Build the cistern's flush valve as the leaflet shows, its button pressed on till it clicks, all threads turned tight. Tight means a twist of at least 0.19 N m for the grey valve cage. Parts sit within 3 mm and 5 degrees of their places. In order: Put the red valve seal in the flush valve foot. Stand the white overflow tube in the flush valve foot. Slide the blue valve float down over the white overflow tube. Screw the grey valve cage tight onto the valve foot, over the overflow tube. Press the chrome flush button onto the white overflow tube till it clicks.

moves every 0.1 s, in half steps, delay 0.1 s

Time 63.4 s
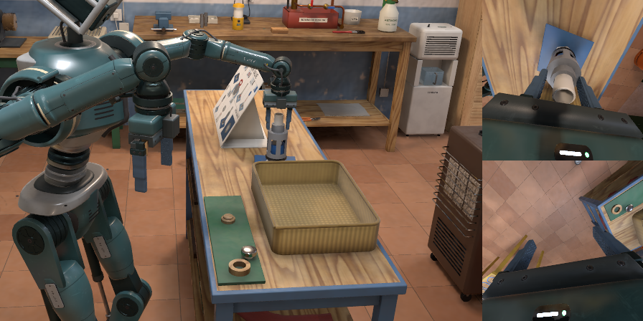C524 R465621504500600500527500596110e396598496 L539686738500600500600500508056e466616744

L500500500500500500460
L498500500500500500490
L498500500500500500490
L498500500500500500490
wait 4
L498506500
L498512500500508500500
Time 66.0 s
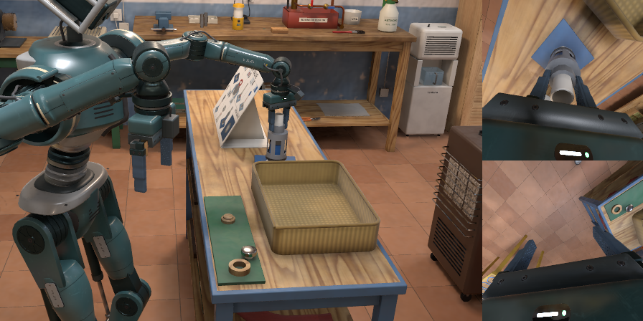C524 R465621504500600500527500596110e396597496 L540687738501600499410501456045e465618744

L498510500500614502500e500498500
L498510500500612502500
L498510500500596502500
L498510500502578502500
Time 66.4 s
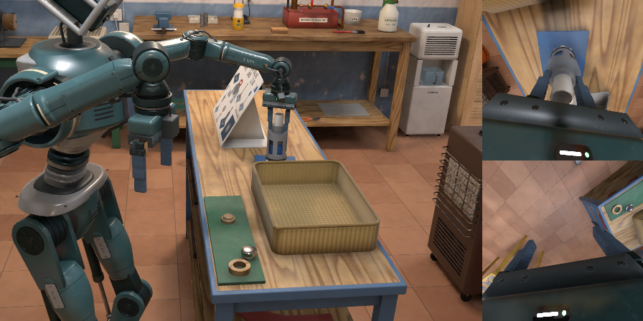C524 R465621504500600500527500596110e397598496 L539687738501600499406502535045e466617744

L498510500502560502500
L498510500500542502500
L498508502500526500500
hold
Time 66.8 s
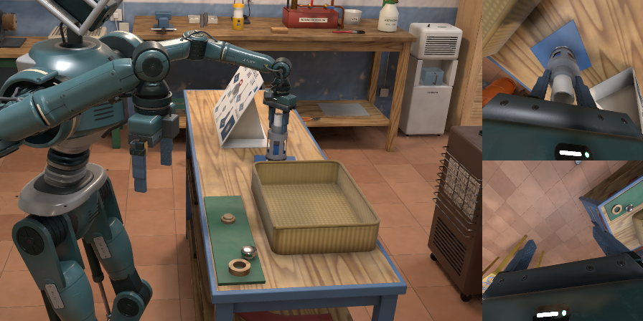C524 R465621504500600500527500596110e397598496 L539687737501600499429501571045e466617744

hold
hold
L498508500500510502500
L498510500500514502500
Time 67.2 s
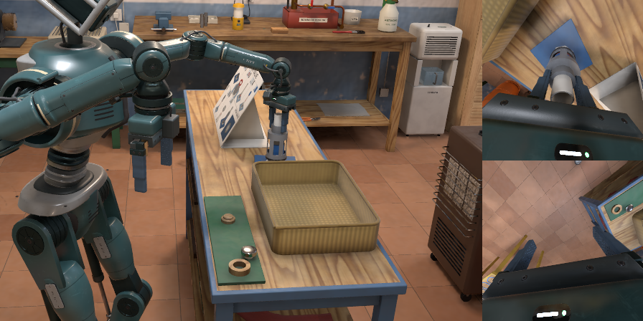C524 R465621504500600500527500596110e397598496 L539687738501600499432501573044e465617744

L498510502500512500500
hold
hold
L498510502500516502500
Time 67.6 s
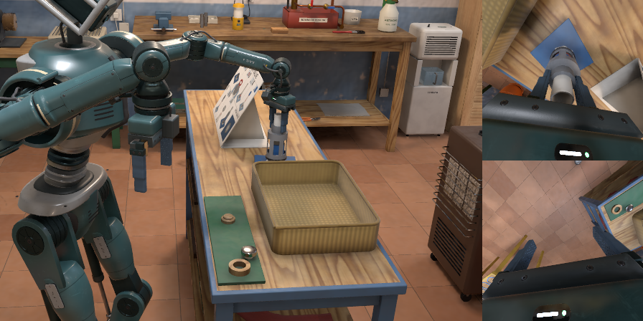C524 R465621504500600500527500596110e397598496 L539687737501600499437502577044e465617744

L498510502500526502500
L498510500500522500500
hold
hold
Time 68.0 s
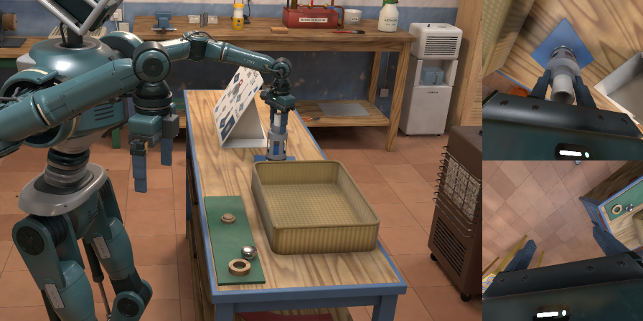C524 R465621504500600500527500596110e397598496 L539687738501600499444501583045e466618744

L498504500500504500513
L498502500500500500500
L498500500
hold
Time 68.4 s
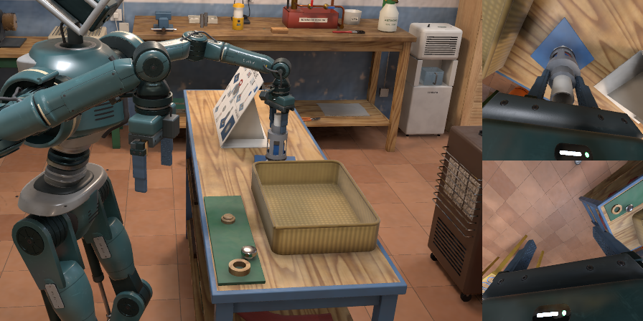C524 R465621504500600500527500596110e397598496 L539687738501600499444501583054e465618744

hold
hold
L500478500
L500454500
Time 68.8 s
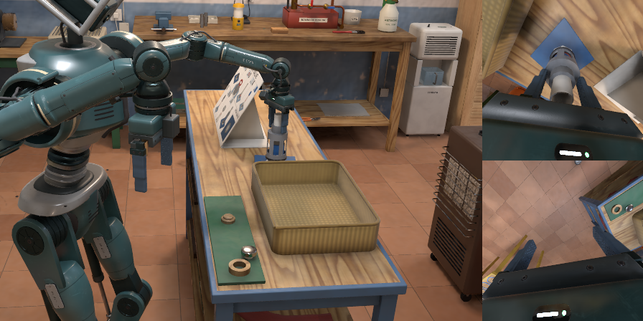C524 R465621504500600500527500596110e397598496 L539687738502600499444501583057e465617744

L500426498
L499410492
L494422462
L488448427502502502500
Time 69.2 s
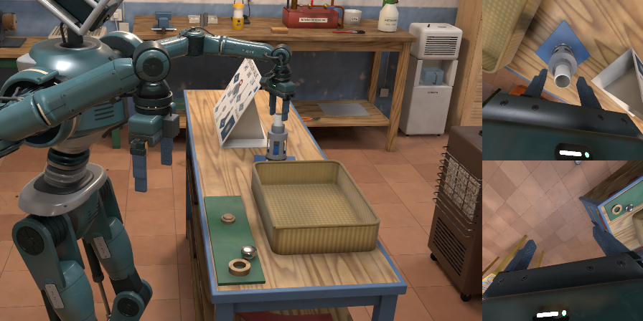C524 R465621504500600500527500596110e397598496 L539673737502600499445502583057e464615745

L483484403e507486493
L482512393500502502500
L482524391500502500500
L482528389500504500500
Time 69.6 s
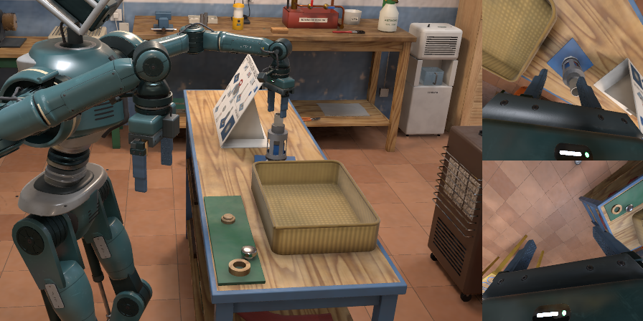C524 R465621504500600500527500596110e397598496 L536668719501600500446500584057e465612744

L484526389
L482526389498502500500
L482524389498502500500
L482526389
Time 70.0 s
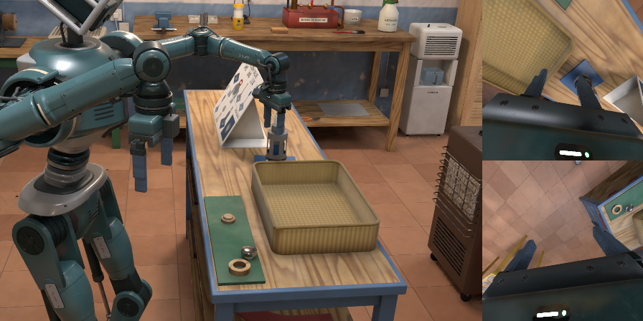C524 R465621504500600500527500596110e397598496 L532673695501600500447500585057e471613740

L484526389500502500500e547502451
L484526389500504500500e546502447
L482524389e546504441
L482526389498502500500e545508433
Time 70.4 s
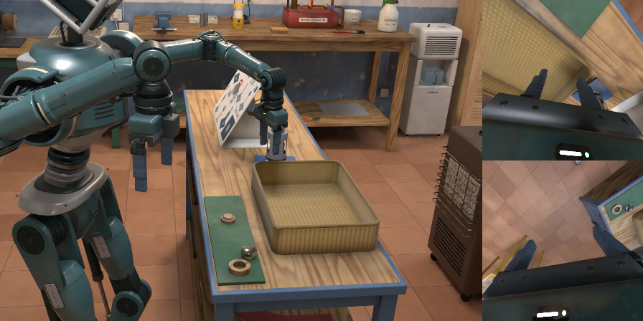C524 R465621504500600500527500596110e396598496 L528678671501600501449500586057e481614729

L482526389498502500500e543508431
L482524389
L482524391500504500500
L482524391
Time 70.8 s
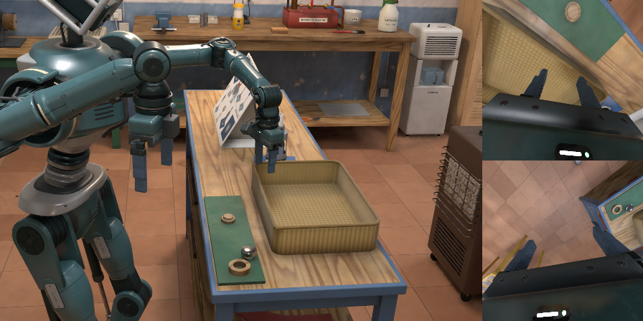C524 R465621504500600500527500596110e397598496 L523684648500600500450500587057e490616714

L482524389498504498500
L482524389
L480528392
L480532392500502500500
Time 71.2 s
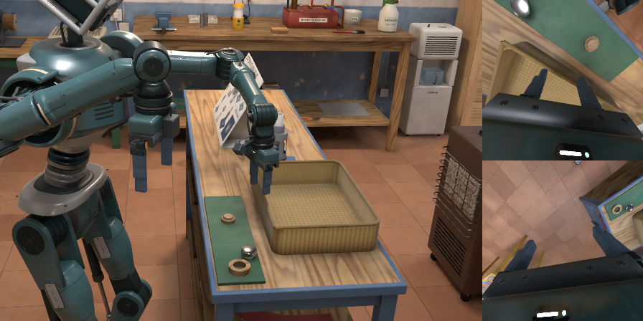C524 R465621504500600500527500596110e397598496 L519689624500600500452500588057e496620694

L482542397
L483552403500502500500
L484564415498502500500
L488568431
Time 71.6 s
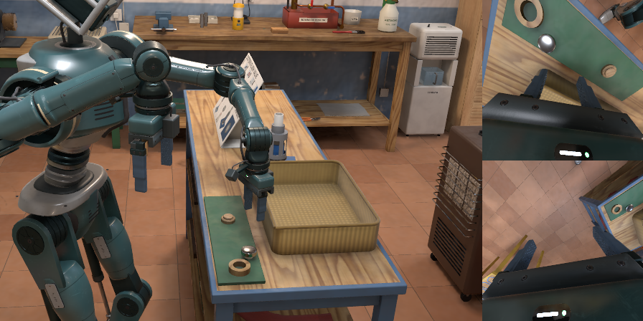C524 R465621504500600500527500596110e397598496 L515698602500600500453500588057e496626672

L492556451500502498500
L494540468
L498520484
hold
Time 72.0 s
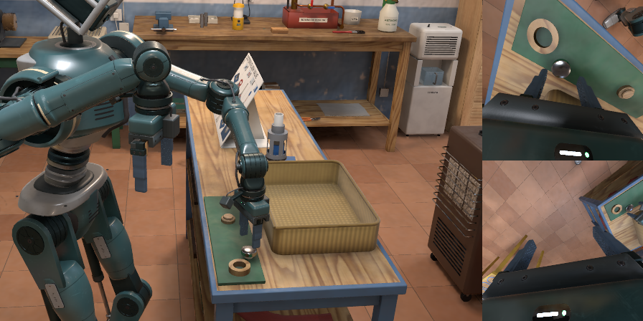C524 R465621504500600500527500596110e397598496 L513710591500600500454500589057e492633659

hold
hold
hold
L500510500
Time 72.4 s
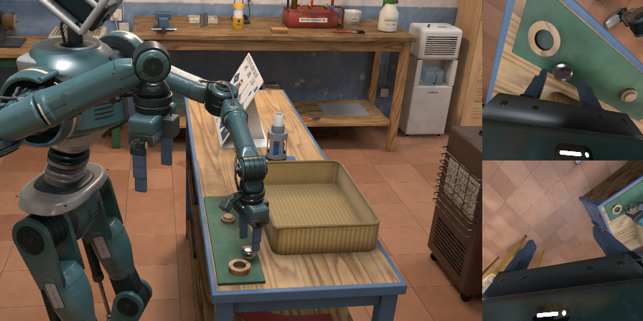C524 R465621504500600500527500596110e397598496 L513711590501600500454500589057e491634658

L500524500498500502500
L500532500
L502532500
L500528500
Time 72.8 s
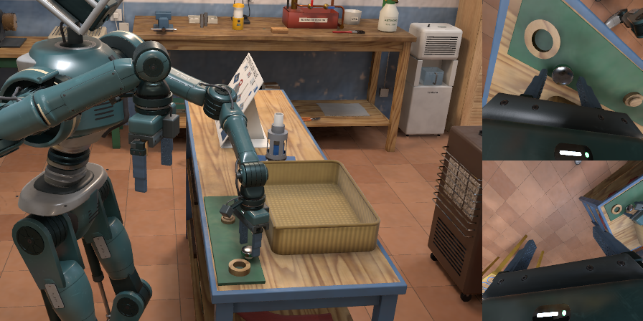C524 R465621504500600500527500596110e397598496 L513716590500600499454501589057e490636658

L500522500
L500512500
hold
hold
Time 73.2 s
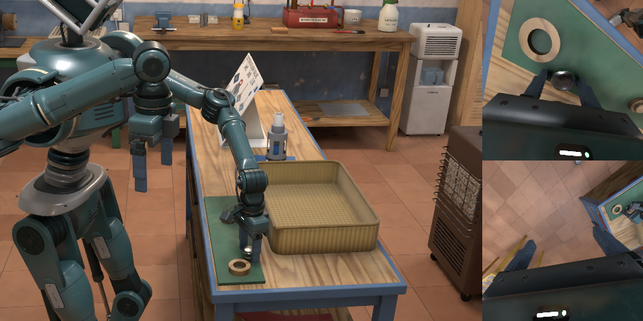C524 R465621504500600500527500596110e397598496 L513719590500600499454501589057e489639656

L500500500500500500460
L500500500500500500460
L500500500500500500460
L500500500500500500460
L500500500500500500460
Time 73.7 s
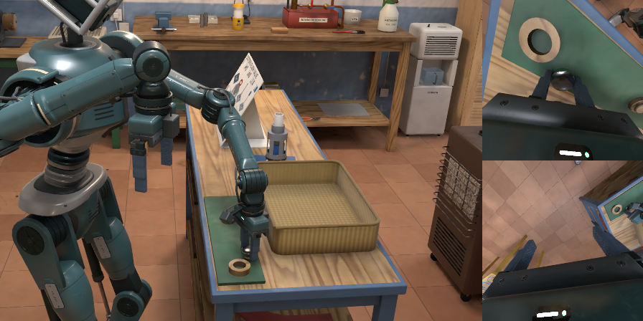C524 R465621504500600500527500596110e397598496 L513719590500600499454501589041e489639656

hold
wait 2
L500480500
L500456504
L504432522500496500500
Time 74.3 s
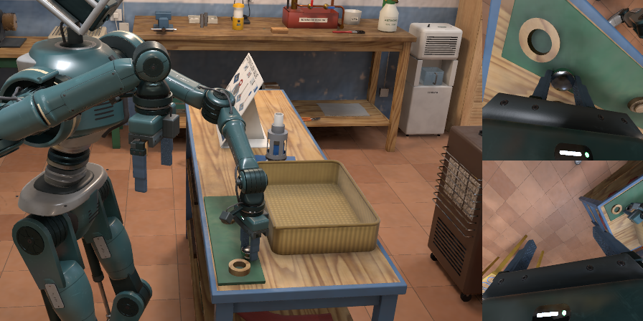C524 R465621504500600500527500596110e397598496 L513718590500600499454501589040e490638657

L507422544502490500500
L511418563502488500500
L512424575500486502500
L516436587500482502500
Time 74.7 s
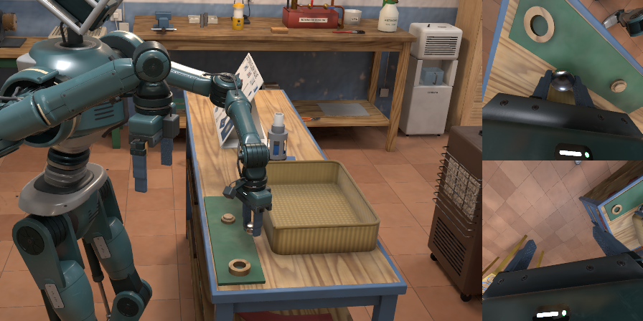C524 R465621504500600500527500596110e397598496 L515702598500600500449500586040e495629668

L517448597502478502500e508458590
L518462603502476502500
L518470605500476500500
L518476607500478500500
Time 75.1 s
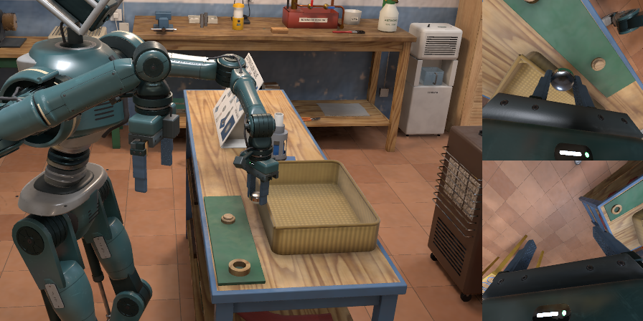C524 R465621504500600500527500596110e397598496 L518691618500600500437500578040e497620688

L518476609500478500500
L518476609500478502500
L518476609502476502500
L518476607502476500500
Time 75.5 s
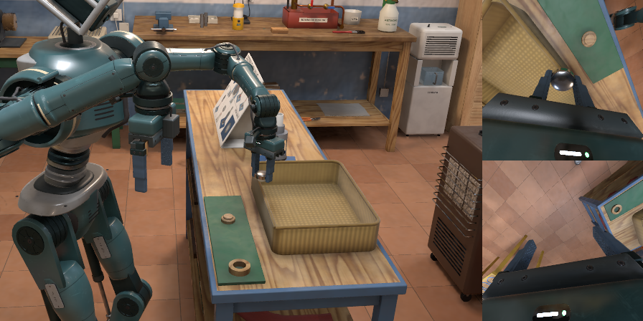C524 R465621504500600500527500596110e397598496 L522685641500600499425500566040e492617709

L518474607502478500500
L518476607500478500500
L518476609500478500500
L518476607500478500500
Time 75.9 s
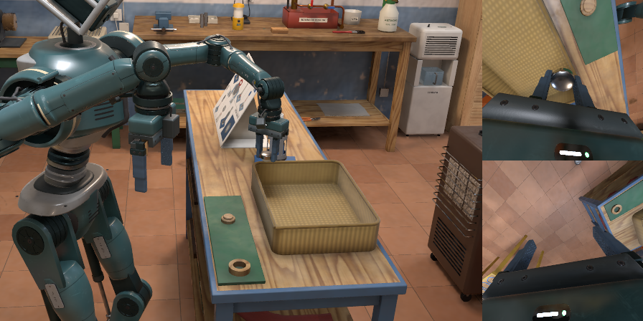C524 R465621504500600500527500596110e397598496 L526680664500600500415500552040e484615725

L518474607502476500500e457486549
L516474607502476500500
L518474609500478500500
L518476607500478500500
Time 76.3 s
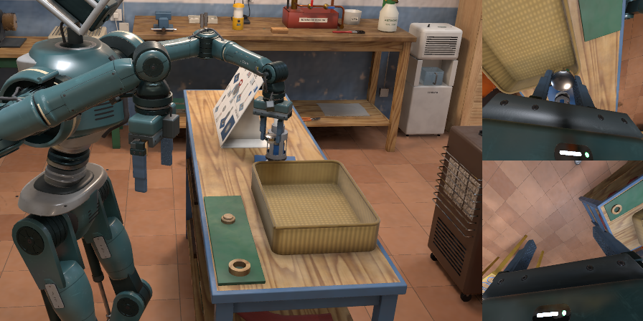C524 R465621504500600500527500596110e397598496 L530675687500600500407500537040e474613736

L518476607502478500500
L516476605502478500500
L516476609500476500500
L518476609500474500500
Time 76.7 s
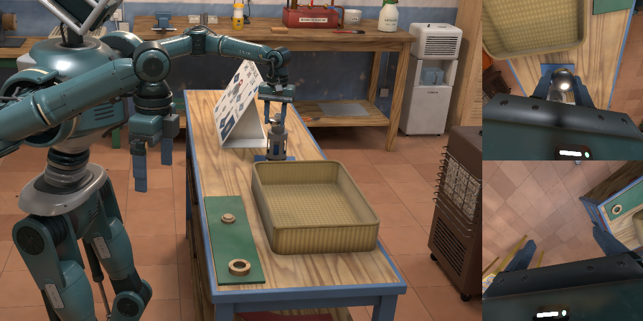C524 R465621504500600500527500596110e397598496 L534670709500600500402500521040e467613743

L518476605500476500500
L517482599502478500500
L514490593502482500500
L512498571502486500500
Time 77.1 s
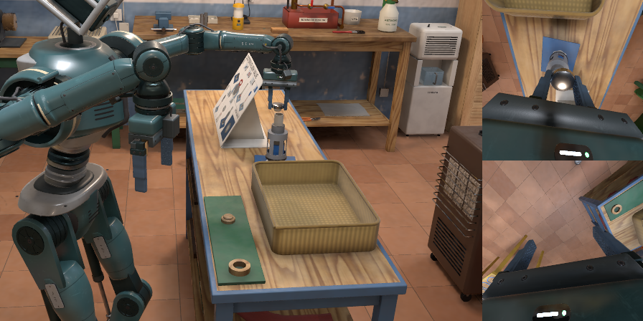C524 R465621504500600500527500596110e397598496 L538665732500600500400500504040e464613745

L507504547500490500500e508492495
L504504522
hold
hold
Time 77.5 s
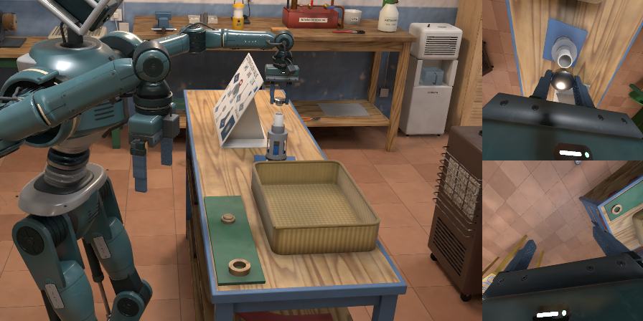C524 R465621504500600500527500596110e397598496 L540665743500600500400500496040e465612744

hold
hold
L500504484
L501510470
L501518472498500498500
